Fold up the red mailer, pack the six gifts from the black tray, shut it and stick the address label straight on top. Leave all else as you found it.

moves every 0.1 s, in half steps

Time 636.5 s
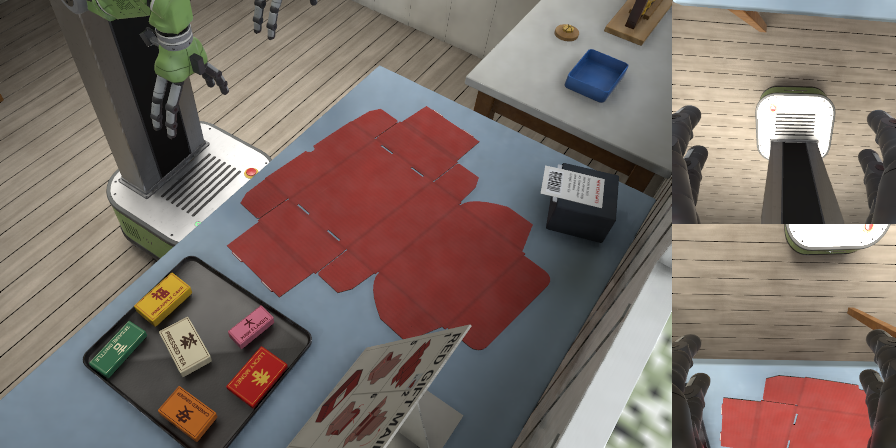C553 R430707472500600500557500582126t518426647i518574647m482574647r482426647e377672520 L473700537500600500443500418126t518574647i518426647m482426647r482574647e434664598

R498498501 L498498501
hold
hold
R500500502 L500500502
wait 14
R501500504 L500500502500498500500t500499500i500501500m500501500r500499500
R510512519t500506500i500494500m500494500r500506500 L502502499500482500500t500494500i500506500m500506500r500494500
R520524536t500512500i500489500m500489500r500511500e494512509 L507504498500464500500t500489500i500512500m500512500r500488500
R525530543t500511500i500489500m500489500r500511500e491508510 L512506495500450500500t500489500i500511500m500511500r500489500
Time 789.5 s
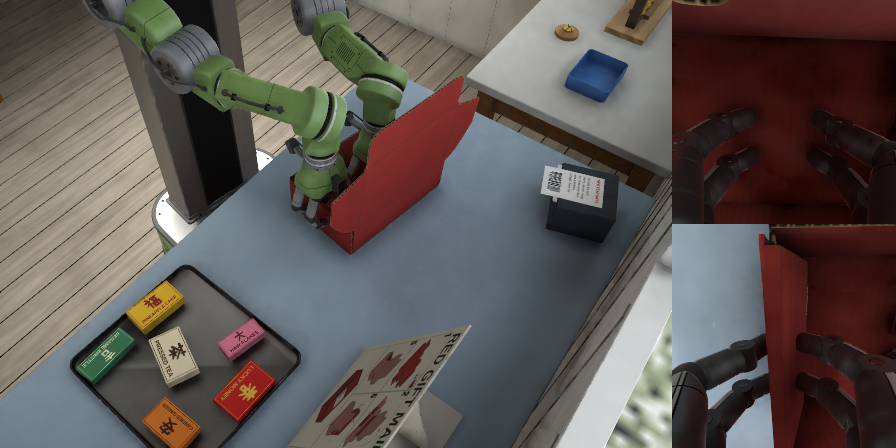C553 R494736430501600501572499569014t518486643i518516644m482516644r482486643e432682475 L520744457500600499572501570040t518528646i518472647m482472647r482527646e490690527

R495506497
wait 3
Li500498501
hold
hold
R497504497
Lt501500500
R497500497 Lm500499499
Lr500503501
Lm500499500
Lm500500501
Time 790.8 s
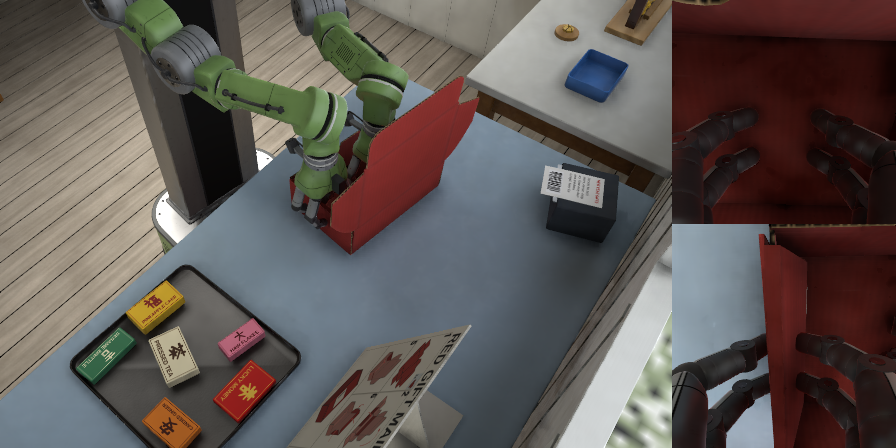C553 R494736430501600501572499569014t518486643i518515644m482516644r482486643e432682475 L520744457500600499572500570039t519528647i518472647m482472647r482528647e490690527

hold
Lt500500501
Li500498502r500503502
hold
Lt499500500m500501500
hold
Rt500513494i500478490m500479491r500522489
R498500500t500505498i500492497m500492497r500508497
R502500500t500499500i500500501m500500501r500500501
Ri500499500m500499500r500501500
Ri500499500m500499500
Rt500502499r500502499
Lt501500500i500497501
Ri500498499m500498499
Rt500503499r500503499
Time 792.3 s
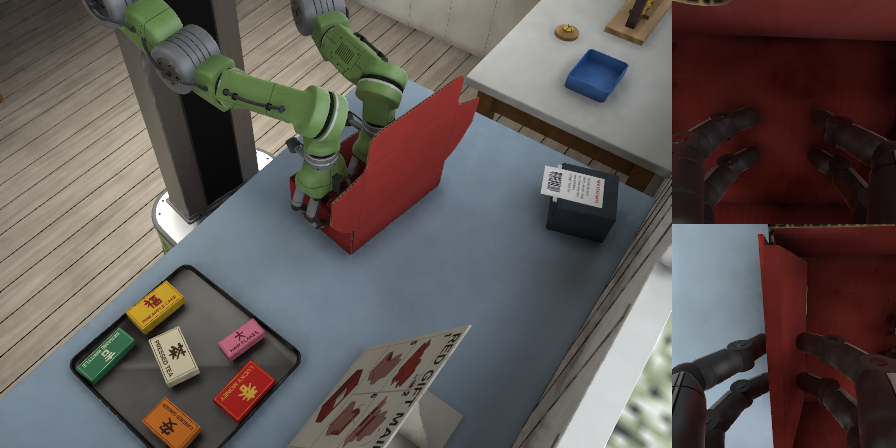C553 R494736430501600501572499569017t518484644i518517644m482517644r482484644e432682475 L520744457500600499572500570039t519528647i518473647m482472647r482528647e490690527

hold
Ri500497499m500497499r500504498 Lr500502501
Rt500500499i500500499m500501499r500501498
R502500500t500497499i500503499m500503499r500498499
R502498500t500497500i500504500m500504500r500497500
Rt500497500m500503500r500498500
Rr500499500 Li500497501
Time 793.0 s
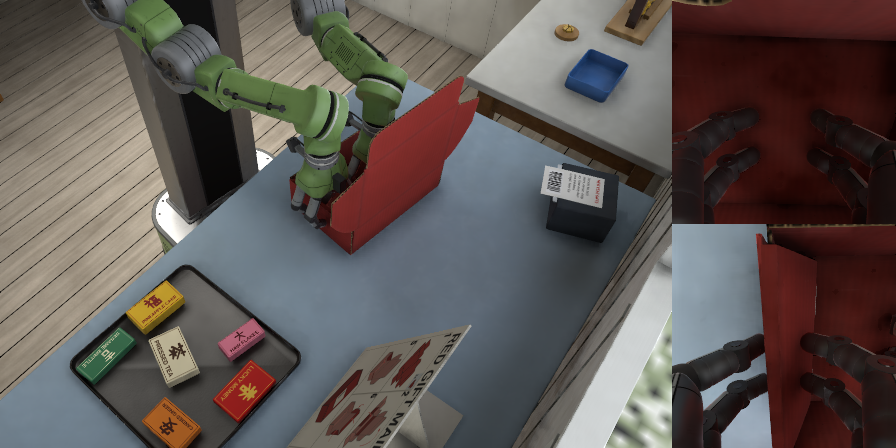C553 R494735430501600501572499569024t518481643i518521644m482521644r482482644e432682475 L520744457500600499572500570039t519528647i518472646m482472647r482528647e490690527

Ri500501500
Lt499500500
Rt500501500
Ri500499501m500500501
Rm500499501 Li500497502
Lt500501500
R502502500t500496502i500502501m500502501r500495502
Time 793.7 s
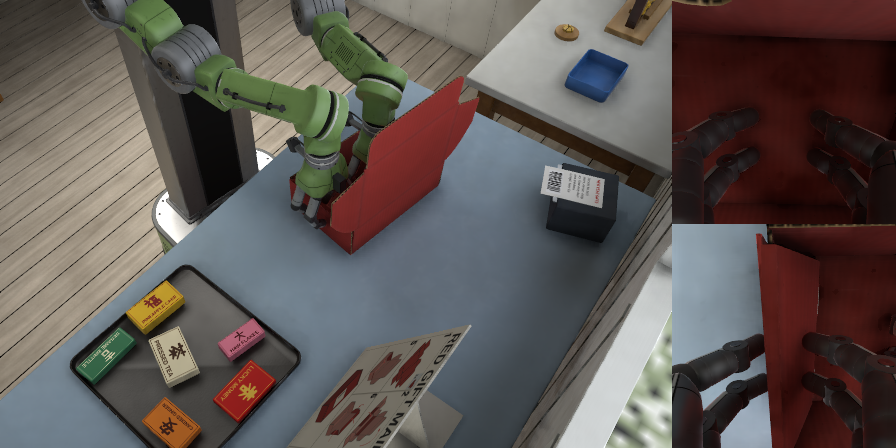C553 R494735430501600501572499569025t518481643i518522645m482522645r482481643e432682475 L520744457500600499572500570039t518528647i518472646m482472647r482528647e490690527

R503510503t500493502i500505501m500506501r500492502
R505518505t500493502i500507502m500507502r500493502
R505522505t500493502i500509502m500508502r500493502
R505522505t500498501i500505502m500504502r500498501
R501518502i500502501
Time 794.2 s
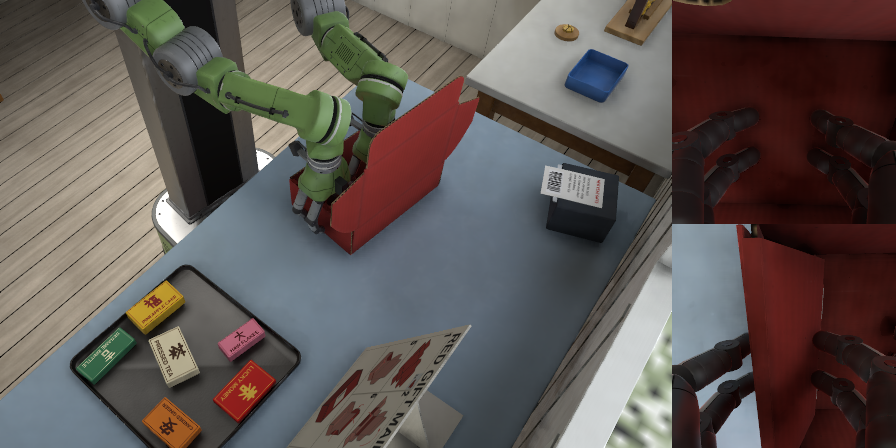C553 R495739431500600501572499569044t518472646i518531647m482531647r482472647e433683475 L520744457500600499572500570039t518528647i518472647m482472647r482528647e490690527

R500512500t500502500r500503500 Lt501500500i500496501
R497506497t500505500i500499499m500499499r500505500
R497504497i500498499m500498499r500505500
R495504495t500505500r500505500 Li500496502
R495502495t500505500i500499500m500499500r500505500
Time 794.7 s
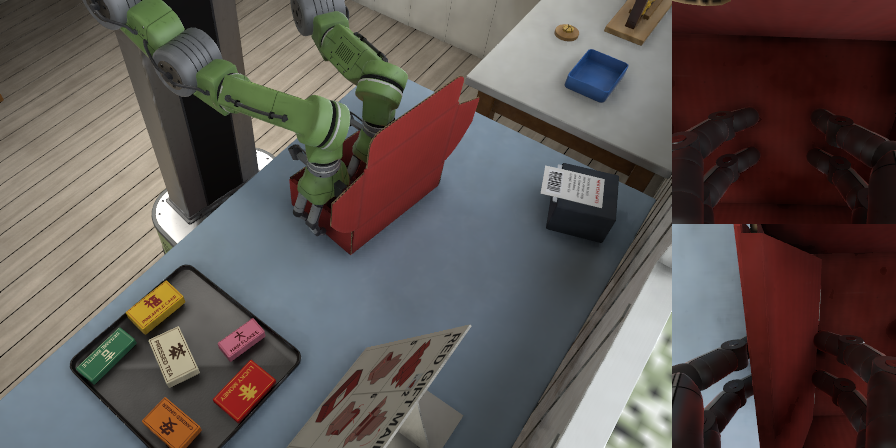C553 R495741431500600501572499569038t518478646i518531647m482531647r482478647e432684475 L520744457500600499572500570039t519528646i518472646m482472646r482528646e490690527

R495500495t500504500r500505500
R495498497t500504500r500505500
R495498497t500504500r500505500
R497496495t500504500r500505500 Lt499500500
R497496495t500504500r500505500
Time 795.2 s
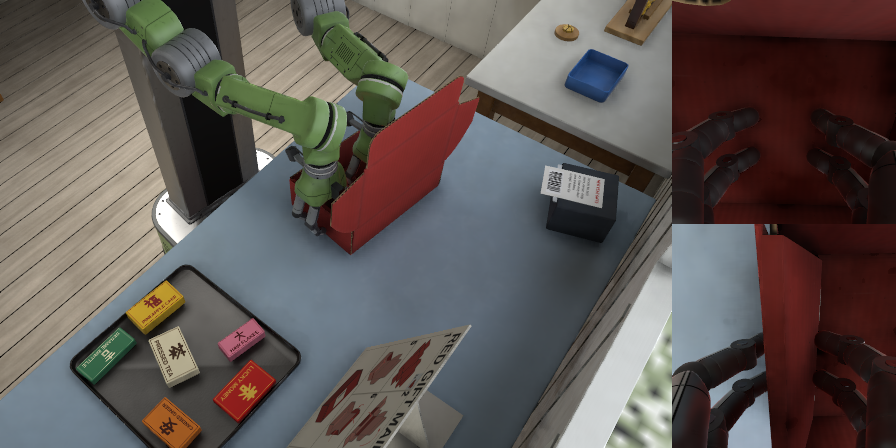C553 R493741430500600501572499569032t518485646i518532647m482532647r482485647e432684475 L520744457500600499572500570039t519528646i518472646m482472647r482528646e490690527

R497494495t500504500r500505500
R499494498t500504500r500505500
R500494498t500504500r500505500
R500496500t500504500r500501499
R500496500t500504498i500491498m500491498r500508496
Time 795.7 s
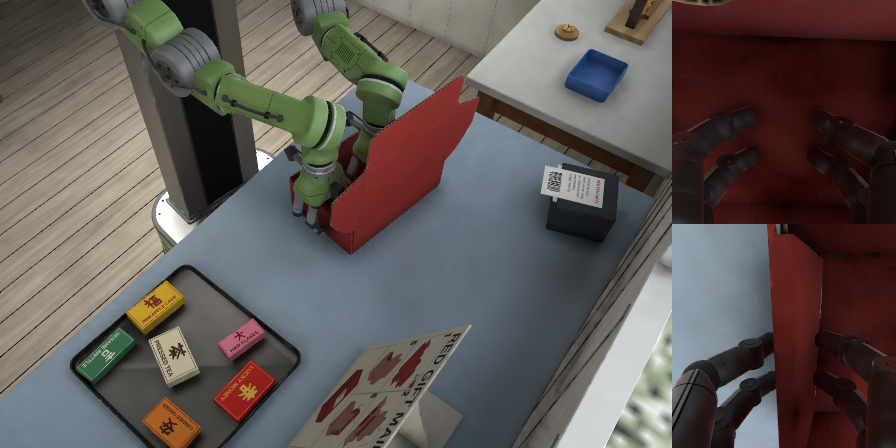C553 R493740429500600501572499569027t518490647i518532647m482532647r482489647e432683475 L520744457500600499572500570039t518528646i518472646m482472647r482528646e490690527

R500496500t500514493i500475493m500475493r500522489 Lt500500501
Rt500522487i500463486m500463485r500533480
R501496502t500524486i500464484m500463484r500535477
R501494502i500468485m500467485r500534477 Lt501500500
Rt500517489i500480491m500480491r500529480 Li500495502
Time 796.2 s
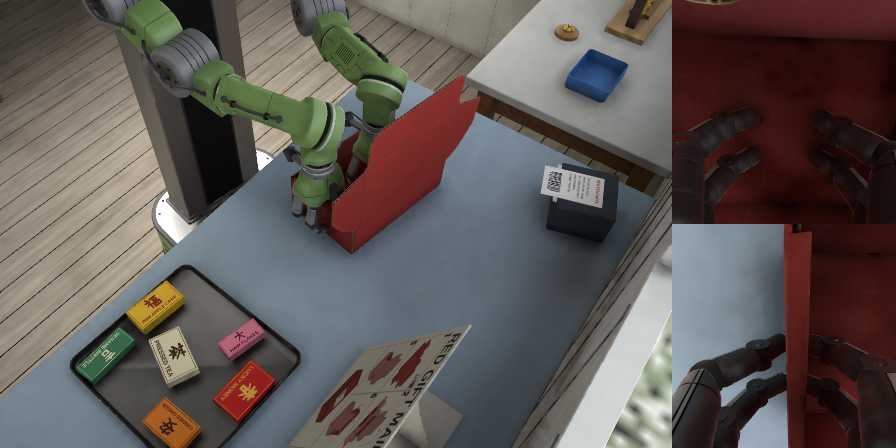C553 R492740428500600501572500569003t518497643i518516643m482516643r482497644e431684475 L520744456500600500572500570039t518529647i518473647m482473646r482529647e490690527

L498520508m500499500
Lt500499500
Rr500529479 Lt500499500i500494502r500500501
R505494505500498500500t500515490i500482492m500482492r500526482
R505498505t500512493i500486495m500486495r500522486
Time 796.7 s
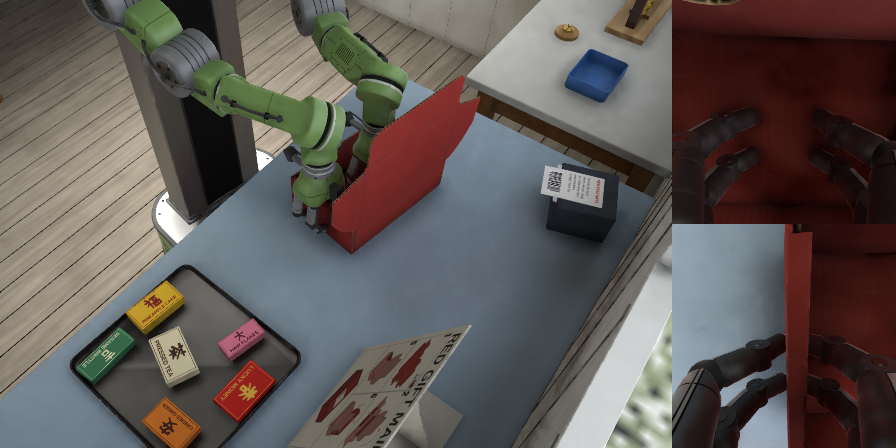C553 R493740428500600500572500570004t518497643i518516643m482516643r482497644e432684475 L520744456500600500572500570039t519528647i518473647m482472646r482529647e490690527

R503502503t500510494i500490496m500490496r500519488 Lr500499501
R503506505t500509495i500492497m500492497r500517490 Li500493502
R503510505500500500500t500508496i500493498m500494498r500516491 Lt500499499
R503514505t500507496i500494498m500494498r500514492
R503516505t500506497i500495499m500495499r500513493 Lr500499501
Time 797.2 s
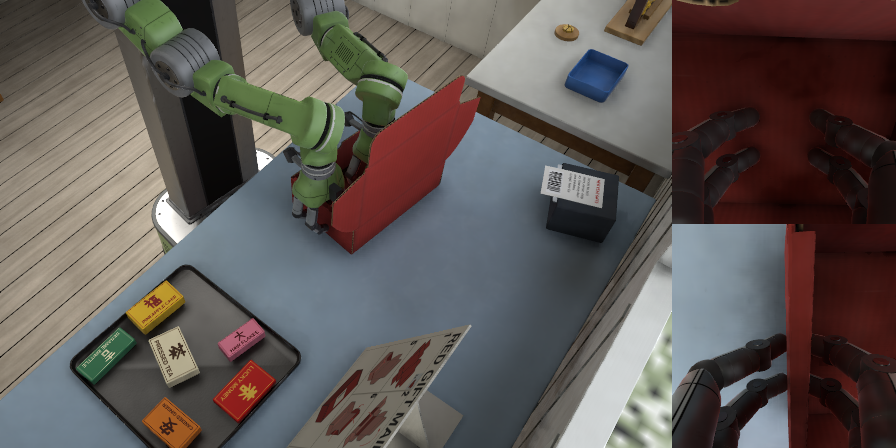C553 R492740428500600500572500569005t518497643i518518644m482518644r482497643e432684475 L520744457501600499572500570038t519527646i518473647m482472646r482529647e490690527

R503516505
Rt500505498i500495499m500495499r500512494 Lt500501501
hold
hold
R505502505t500502499i500498500m500498500r500506498
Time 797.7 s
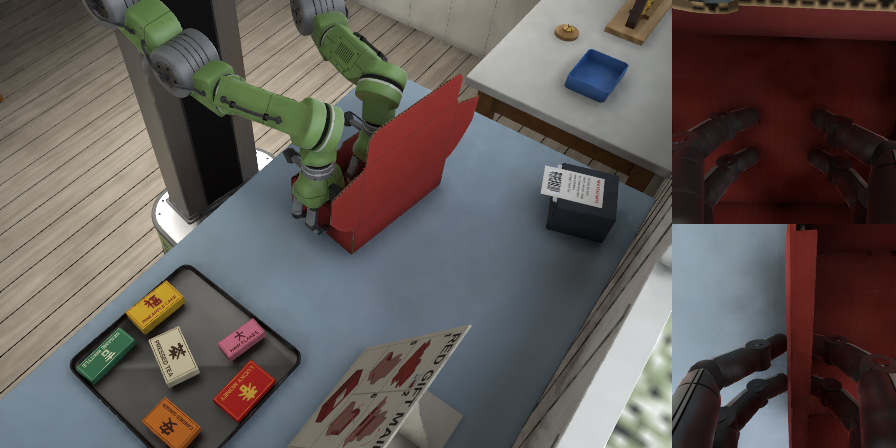C553 R492740428501600500572500569005t518497643i518518644m482518644r482497643e432684475 L520744457501600499572500570039t519528647i518472647m482472646r482528647e490690527

R505492505t500500499i500499500m500499500r500501500 Lr500498500
R507488506t500499500i500501500m500501500r500499500
R507488506i500502500m500502500 Li500493501
R505492505t500500499i500503500m500503500r500500498
Rt500500499i500503500m500503500r500501498 Lt499500499
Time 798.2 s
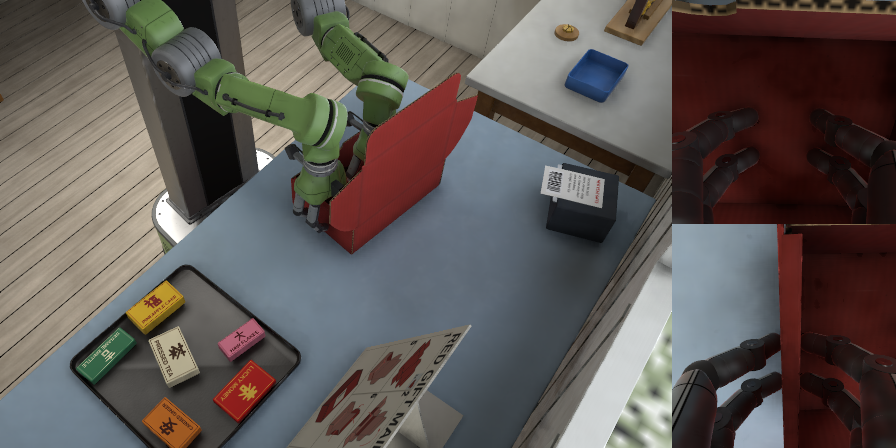C553 R493739429500600500572500570013t518492644i518521644m482520644r482492645e432683475 L520744457500600500572500570039t519527647i518472646m482472646r482528646e490690527

Rt500487500i500510501m500510501r500488500 Lt499501500
Rt500476501i500516502m500516502r500477501 Li500494502m500501500
Rt500477502i500515502m500515502r500475501
Rt500489501i500509501m500509501r500486501
Ri500502500m500502500 Lm500501501
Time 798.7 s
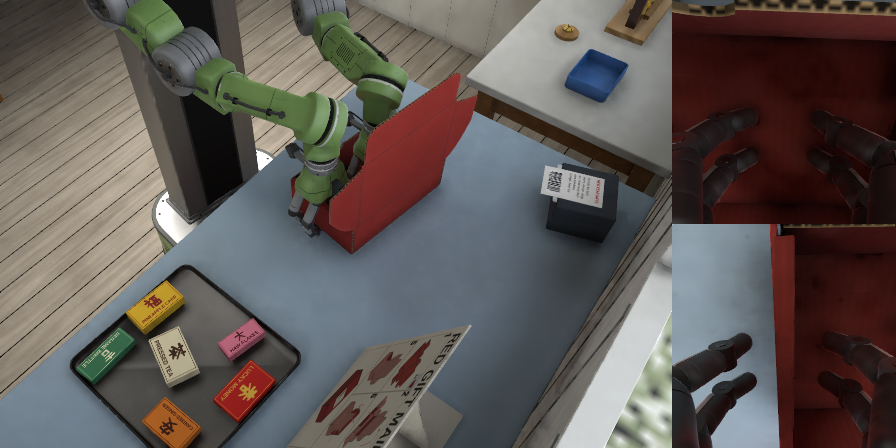C553 R493738429500600500572500570053t518468646i518537646m482537646r482467646e432683475 L520744457500600499572500570040t518528646i518472646m482472646r482528646e490690528

Ri500499500m500499500r500500501 Lr500499501
Ri500497500m500497500 Lt501501501
Ri500496500m500496500r500501500
Ri500496500m500496500 Li500494502m500501500
hold
Lt500501500
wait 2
R500502498 Lm500502500
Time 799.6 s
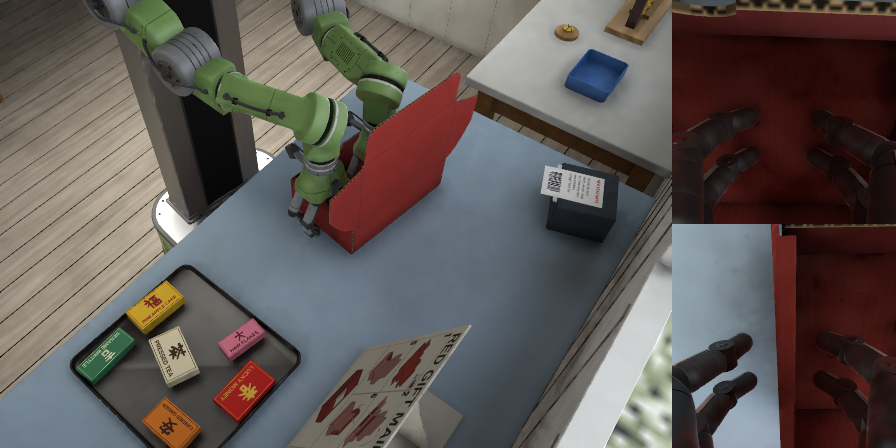C553 R493738429500600500572500570048t518468646i518532646m482532646r482468646e432683475 L520744457501600499572500570040t519528647i518472646m482472647r482528647e490690527

hold
Li500495502
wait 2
L496494507t500503500i500492502m500498500r500501500
R500496500t500497500i500503500m500503500r500496500 L496470507t500504500i500491503r500502501
R498480500t500492500i500507500m500508500r500492500 L500450502t500508500i500486501m500491500r500508500
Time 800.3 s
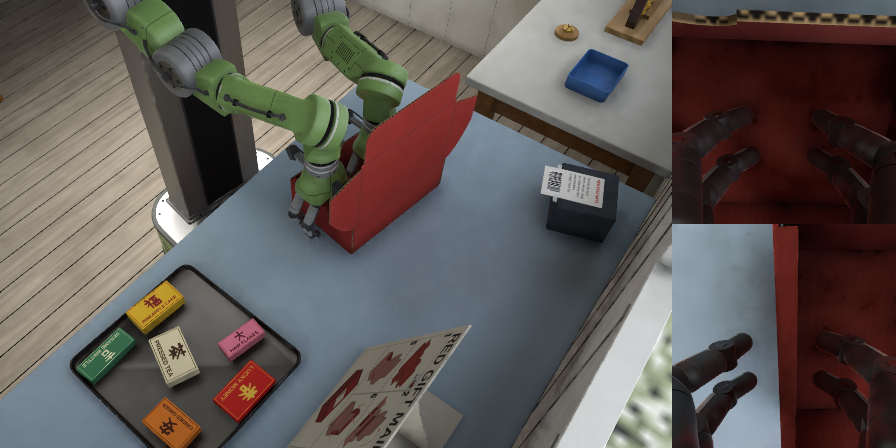C553 R494739429500600500572500570049t518467646i518533646m482533646r482468646e432683475 L520742457500600500572500570049t519530647i518466649m482472647r482529647e490690528

R498458501i500507500m500507500 L498440501t500509500i500493499m500489500r500511500
R497440503 L497432503i500497498
R499432504 L499422504i500501498
R501428504 L503418505
R506430508 L510424509
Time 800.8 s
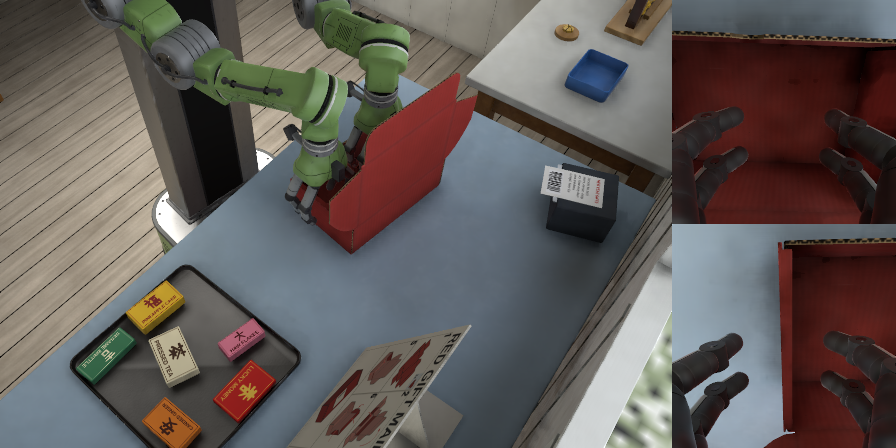C553 R494724429500600500572500570063t518460646i518539646m482539646r482461646e433678474 L520724458500600499572500570063t519539647i518460647m482461647r482539647e491684526

R522456522 L529454523
R536486537 L548486540
R536514539e519498509 L551512543
R524528528 L541524535
R511534513 L524532520
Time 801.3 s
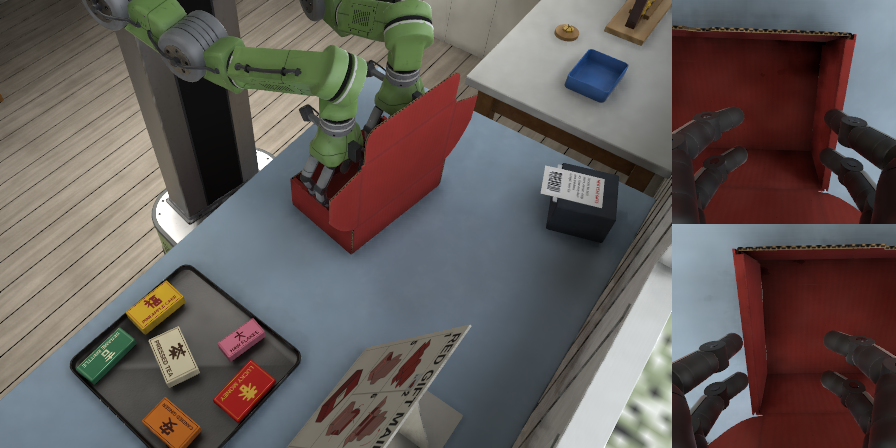C553 R501722436499600500572500570063t518460646i518539646m482539646r482461646e437675475 L530720465500600500572500570063t519539647i518460647m482461647r482539647e494682529

R503534505 L508534508
R498528501 L498532501
R495528503 L498524500
Rr500500502 L498524501
R498526501t500500501
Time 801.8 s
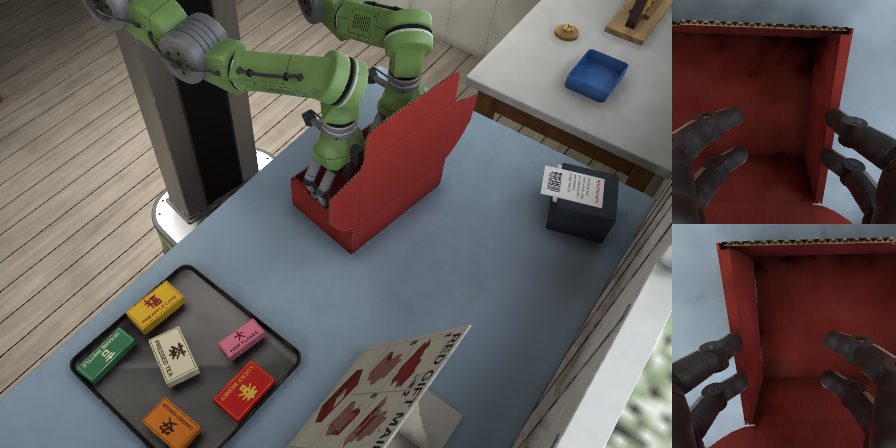C553 R501725436500600497572502570063t518460646i518539646m482539646r482461644e437677476 L531725466502600500571499570063t519540647i518460647m482461647r482539645e494685530

hold
Rr500499503
Rr500499504 Lr500501502
hold
Rr500499504
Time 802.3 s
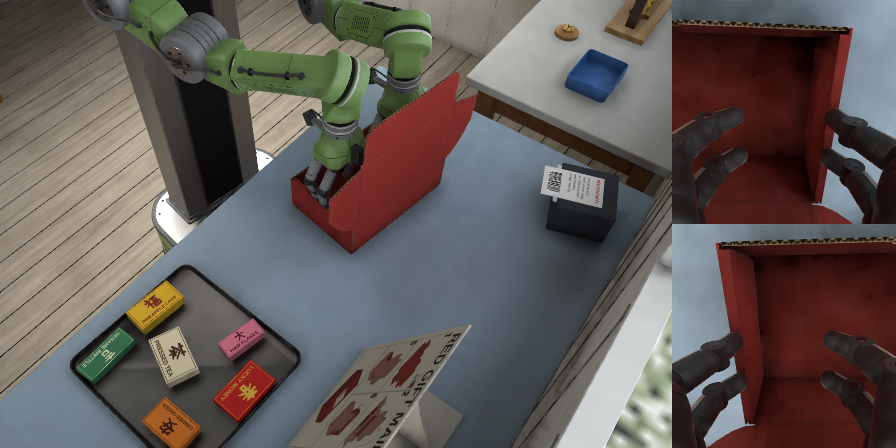C553 R501725436500600497572502569063t518460647i518539646m482539646r482461645e437677476 L531725466503600500571498570063t519539646i518460647m482461647r482539645e494685530

hold
R496526501 Lr500502503
hold
R496516501t500497499i500503500m500503500r500496503 L498510501t500503500i500498500m500497500r500504503
R496492501r500495503 L498488501r500505503
